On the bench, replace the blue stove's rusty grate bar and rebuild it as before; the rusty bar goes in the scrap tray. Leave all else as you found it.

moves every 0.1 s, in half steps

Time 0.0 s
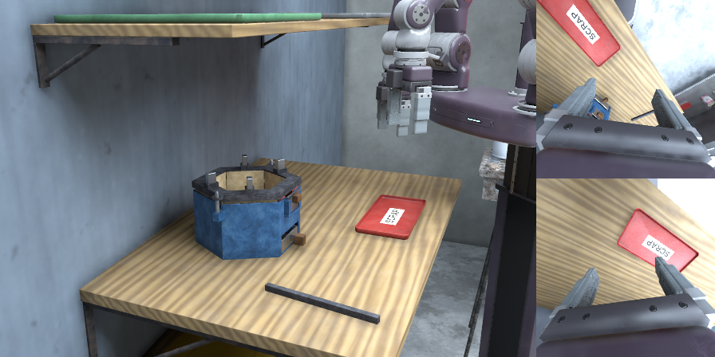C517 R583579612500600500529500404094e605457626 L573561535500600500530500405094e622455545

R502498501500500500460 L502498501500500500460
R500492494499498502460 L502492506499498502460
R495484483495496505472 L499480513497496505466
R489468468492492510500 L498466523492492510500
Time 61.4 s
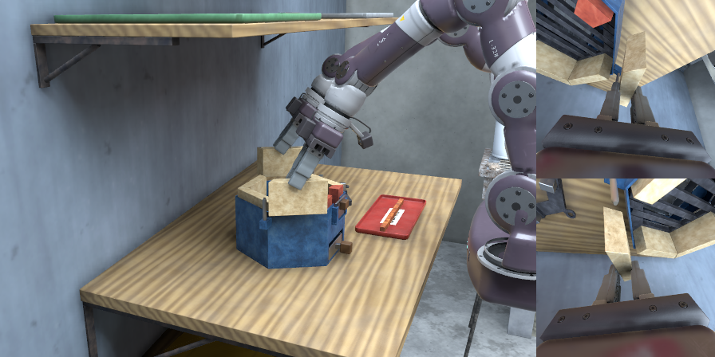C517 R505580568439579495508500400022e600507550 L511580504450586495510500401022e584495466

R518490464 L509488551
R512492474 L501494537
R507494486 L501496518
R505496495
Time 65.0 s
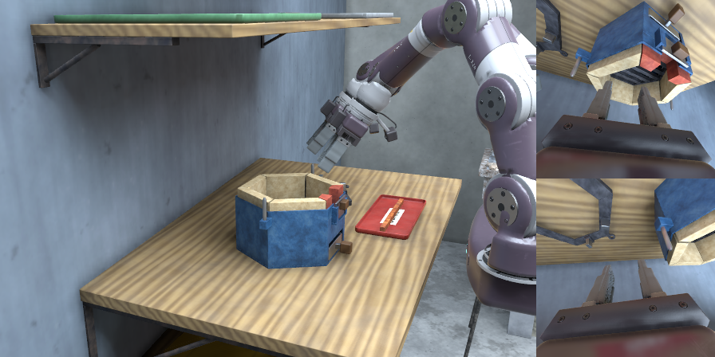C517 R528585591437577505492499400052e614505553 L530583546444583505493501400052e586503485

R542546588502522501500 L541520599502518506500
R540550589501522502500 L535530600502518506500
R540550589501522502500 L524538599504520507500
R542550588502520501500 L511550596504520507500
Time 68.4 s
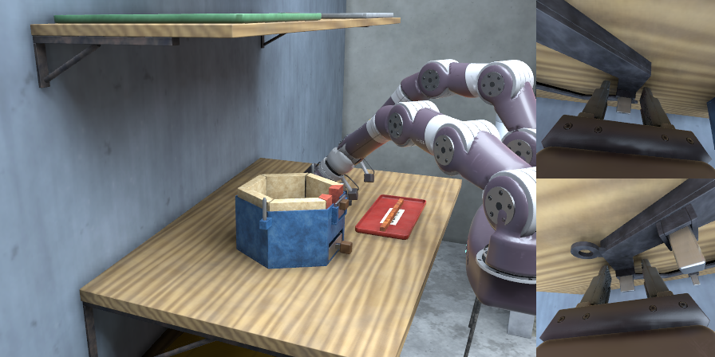C517 R537627643440574529457500410052e605540583 L516626599439574528458500409052e574556523

hold
R501498498500500500460 L501498498500500500460
R501498498500500500460 L501498496500500500460
R501498498500500500460 L501498496500500500462
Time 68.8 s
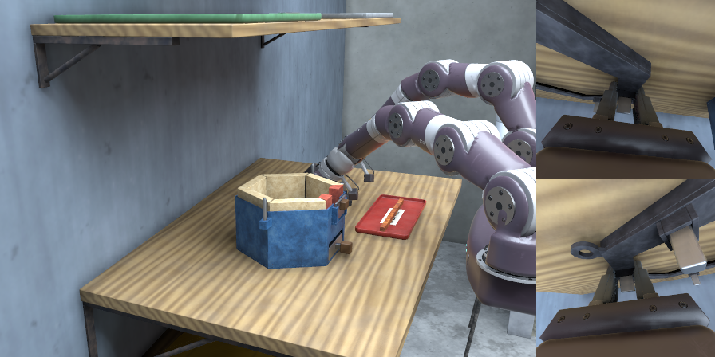C517 R538627643440574529457500410029e605540583 L516626599439574528458500409029e574556523

R501496496500500500471
R501494496 L501496498
R501482496 L501484498
R501464496 L501466496
R500436492501498502500 L502438491
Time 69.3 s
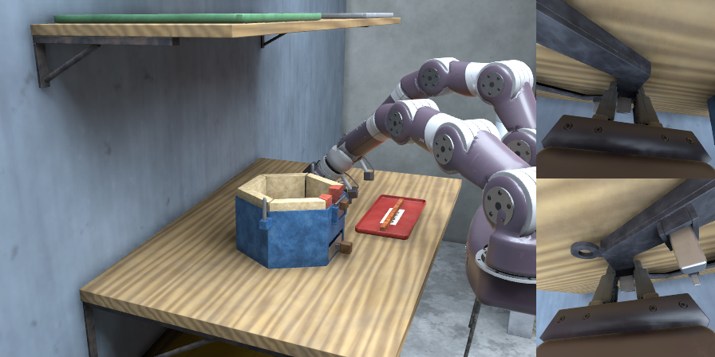C517 R537626643440575529457500410029e606537582 L516625599439574528458500409029e574554523

R500414485501496502500 L506416484501498502500
R498398476502494501500 L507400473501494502500
R493392467501492502500 L507392463500492500500
R491388457501488502500 L506390453500488500500
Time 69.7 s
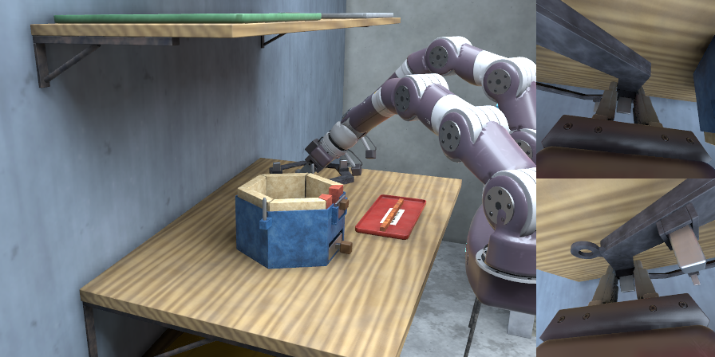C517 R537606639439575527460500408029e608524577 L517606594438574526461500408029e576539518

R487392450501486502500 L506394445500486500500
R480402439501484504500 L503402433500484500500
R475412430501484504500 L501412425500484500500
R471430423501482502500e503462466 L497430418500482500500e505462474
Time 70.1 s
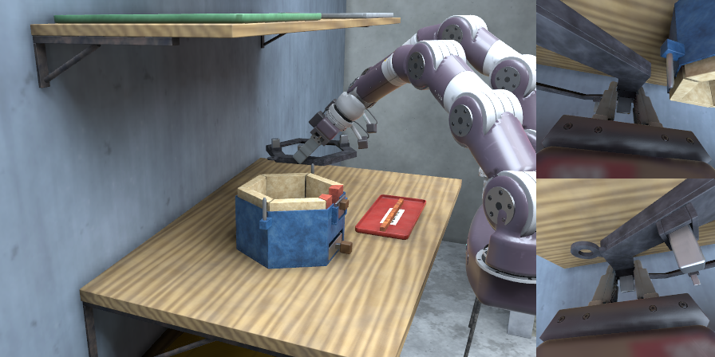C517 R534589629437575522468501405029e612513568 L518589584436574521469500405029e579523508

R466446418499482502500e500480484 L494446413499482498500e506442451
R461466407499480502500e497482466 L491464403499480498500e500460475
R458474397501480504500e497490480 L489474395500480500500e504444445
R460490388499480502500e495494464 L491488387500480500500
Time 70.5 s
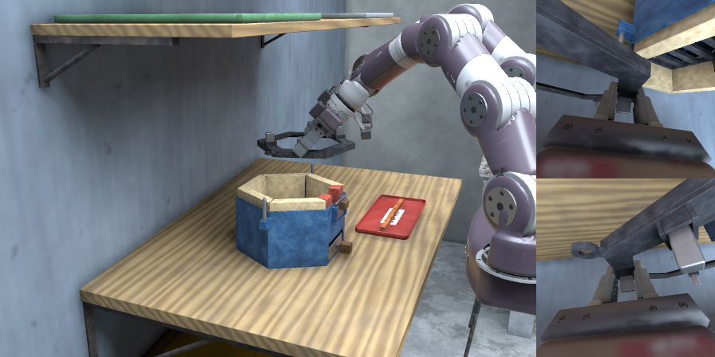C517 R525580610435575513481500402029e611508561 L515580562433574512482500402029e581512496

R462490386501478504500e493494465 L493490386500480500500
R466500385499480502500e491496467 L495500386499480498500
R466502387499480502500e488498470 L495500388498480499500
R466506387499480502500e486500471 L496504389498480499500
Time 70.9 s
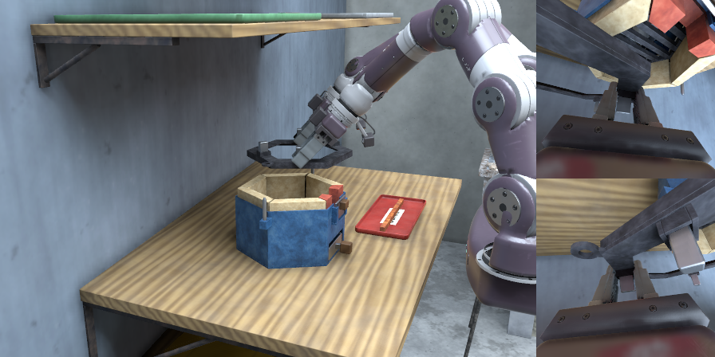C517 R517580587434575504494500400029e610506553 L514580539433574503495500400029e583504484

R469506388501480502500e482502472 L495506394500480500500
R472506400501484502500e481502474 L493508405500484500500
R475508413499486502500 L493506417498486501500
R481506435499490502500 L494504439498490501500
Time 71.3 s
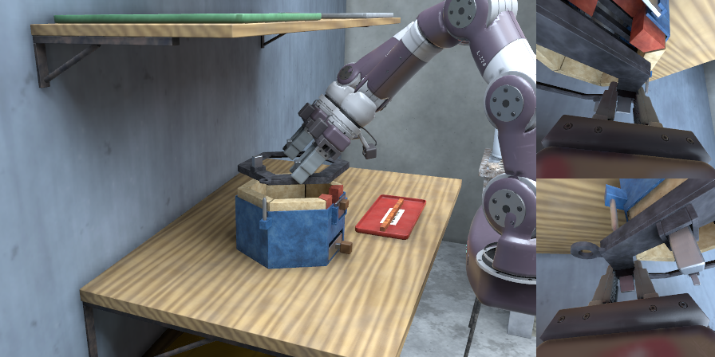C517 R510583567433575497505501400029e606507548 L512583518433574496506500400029e584500474

R488502456498492501500 L496502462499492498500
R496498476 L499498482
hold
hold
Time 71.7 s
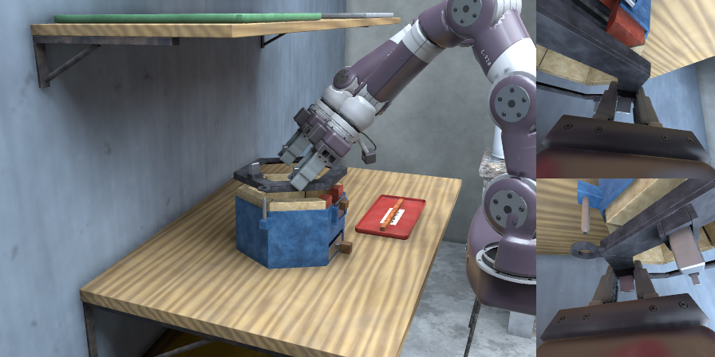C517 R508584561434575495508500400029e604507546 L511584513433574494509500400029e584500472

R504492499501498502500 L502494501501498502500
L501494502
R503494497
R503496497 L501496502
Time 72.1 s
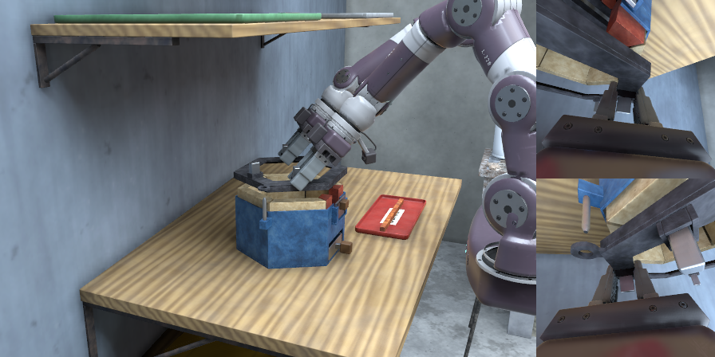C517 R508584561434575495508501400029e605507546 L511584513433574494509500400029e584500472

R503504497499498502500 L502502501
R504512499 L502510501499498502500
R504518499 L503516503
R504520499 L502520501
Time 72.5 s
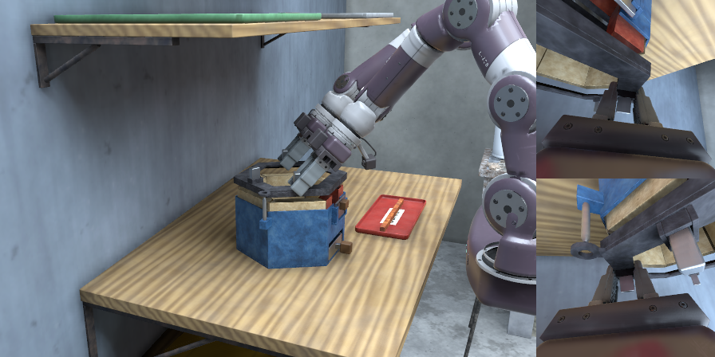C517 R507588561433574494509500400029e604509547 L511587513433574493510500400029e584501474

R506520498 L502520501
R504520499 L502518501
R504516499 L502516501
R504514499 L502512501
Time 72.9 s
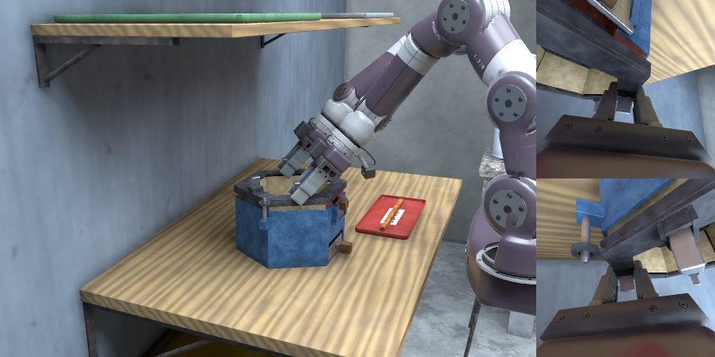C517 R507592561433574494509500400029e602511547 L511592513433574493510499401029e582503476

L501504502
hold
R505498497
hold
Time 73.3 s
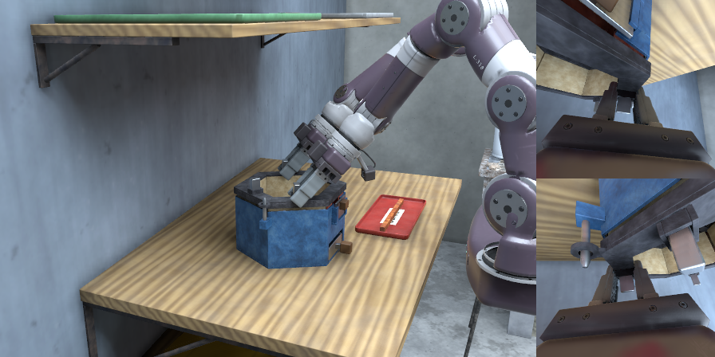C517 R507593561433574494509500400029e602512547 L511593513432573493510499400029e582503477

R503498497
R498496501 L495496503
R491496504 L487496507
R485496506 L482496511
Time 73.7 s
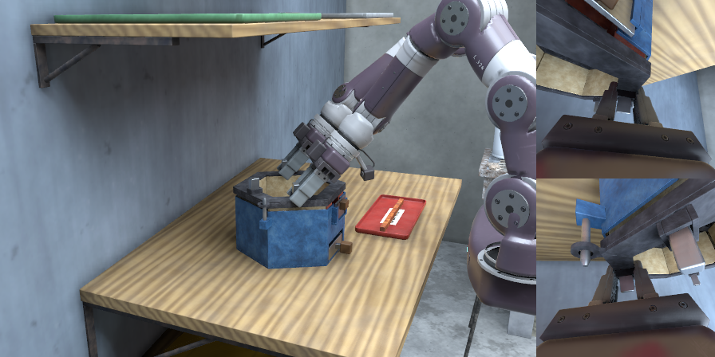C517 R507593561433574494509500400029e601512547 L511593513433574493510499400029e581503477

R476496510 L474496513
R461496516 L460496521
R450496521 L449496526
R443496525 L440496530
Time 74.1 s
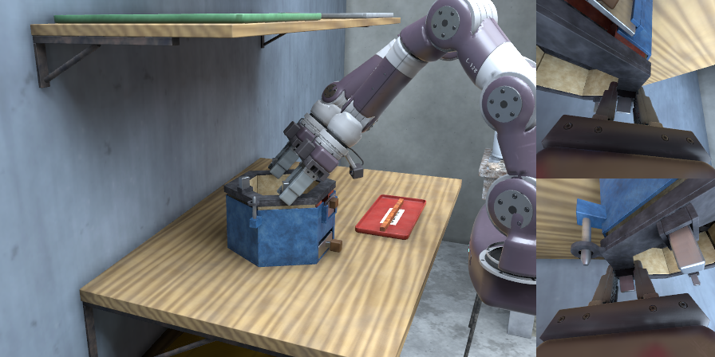C517 R500593564434575494509500400029e596515549 L504593516433574492510499401029e577505480

R439496528 L436496531
R437496529 L434496534
R437496529 L434496534
R441496526499500504500 L438496533
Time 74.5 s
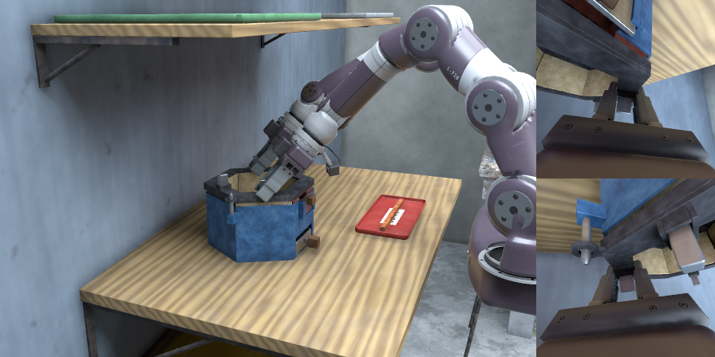C517 R489593570434575494509500400029e587521553 L493593522433574492510498401029e570510485

R448496522 L446496529
R461496516 L459496523
R476496510 L473496515
R490496503 L490496509
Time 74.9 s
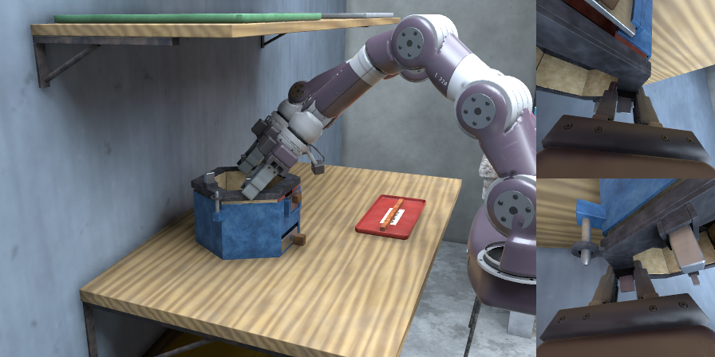C517 R482593573434574494509500400029e582526555 L486593525433574492510498401029e566513487

R501498498 L501498504
R507498494 L506498500
R511500493 L510500499
hold
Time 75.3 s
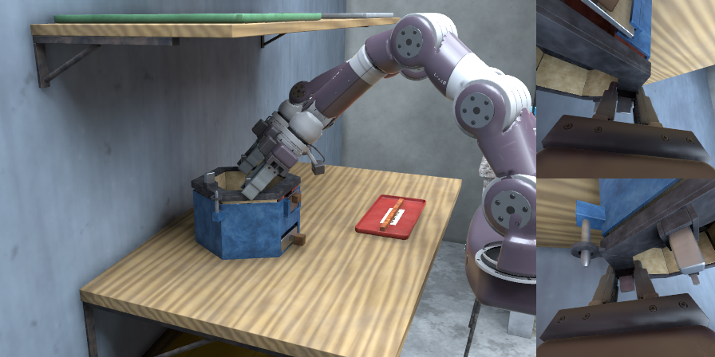C517 R482593573433574494509500400029e583525555 L486593524433573492510498401029e566513487

hold
hold
hold
R503500495500500500523 L502500501502500499523
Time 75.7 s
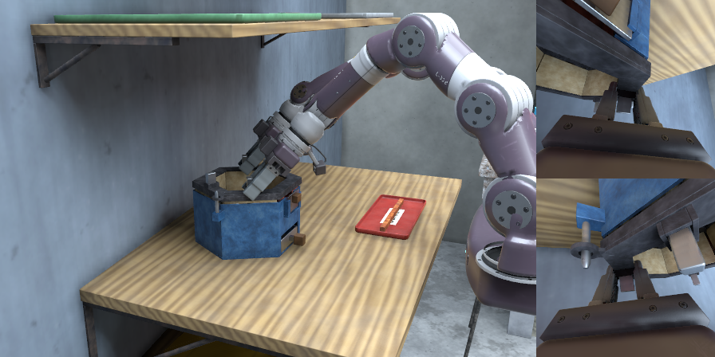C517 R483593573433574494509500400029e584525555 L487593524432573492510499401030e567512487

R503496497 L505498503
R510488499 L511490501
R521478503 L517482502
R534466503 L527470501
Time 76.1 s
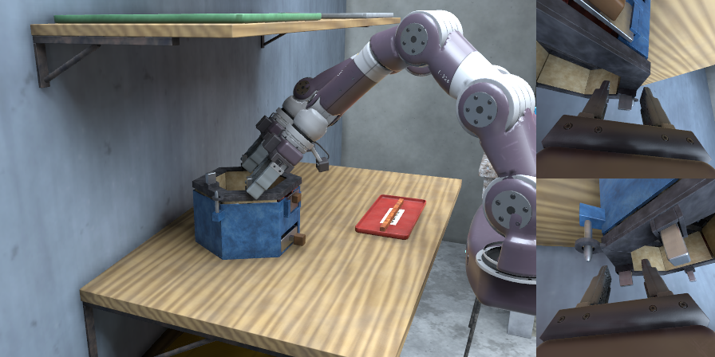C517 R486590572433574494509500400052e585523554 L489591525433574493510499401052e568511486

R545454505 L535460501
R551442505 L541456498
R554436509501498502540 L544454493500500500540
R561444521501500504540 L545452474500500500540
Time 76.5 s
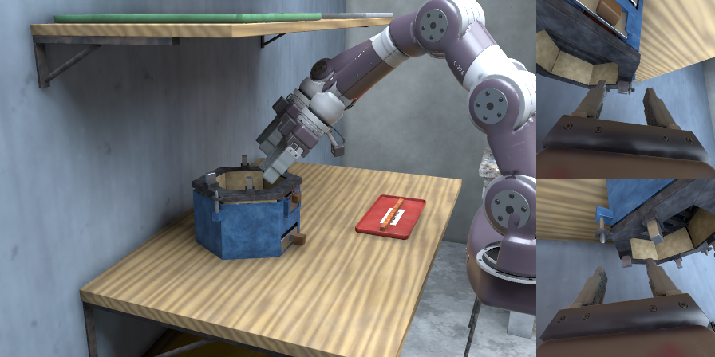C517 R496578574431573494509500400082e595514553 L498581524432573493510500400079e575506482

R570456531503500503527 L544452455500500500530
R572474539 L535462443
R567488542 L524474442
R551500538497500497500 L514486451
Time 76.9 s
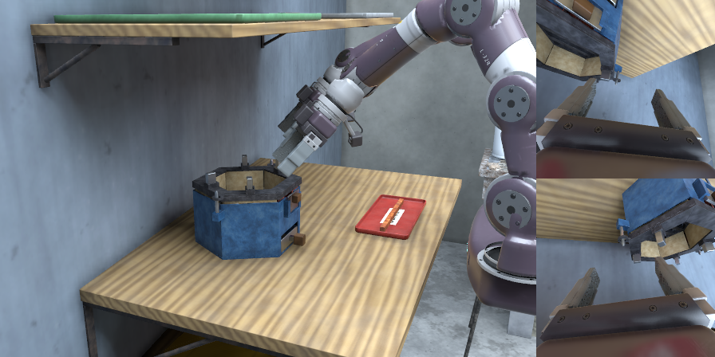C517 R510573582431572495509501400094e607507554 L504574513432573493510500400093e583500472

R534504526496500493500 L508492467
R518502514 L504496482
R507500504
L503498497
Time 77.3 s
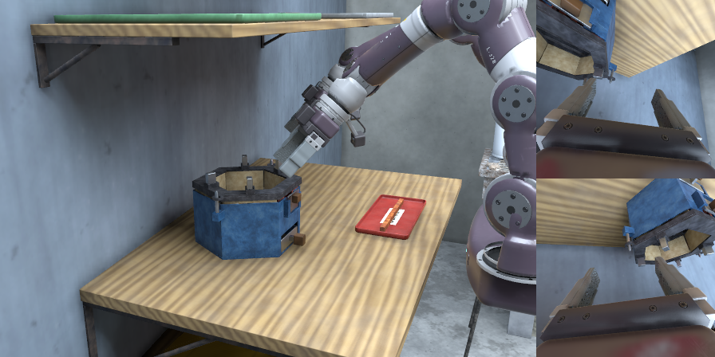C517 R513574585433574493509499400094e608507555 L505574510432573493510500400093e585498469

hold
hold
hold
hold
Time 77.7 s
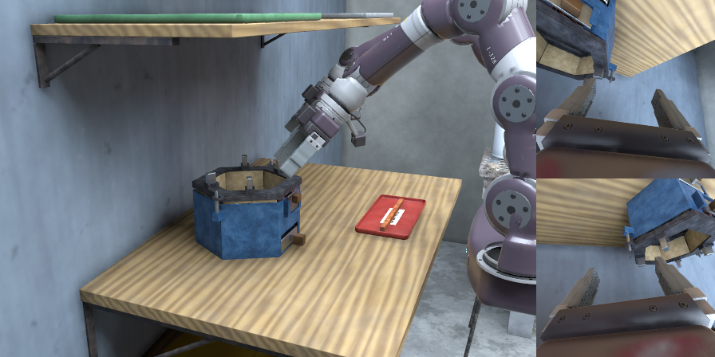C517 R513574585433574493509500400094e608507555 L505574510432573493510499400093e585498469

hold
hold
hold
hold
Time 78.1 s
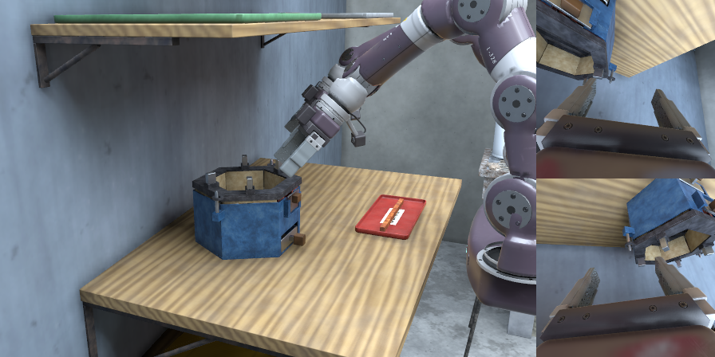C517 R513574585433574494509500400094e608507555 L505574510432573493510499400093e585498469

done
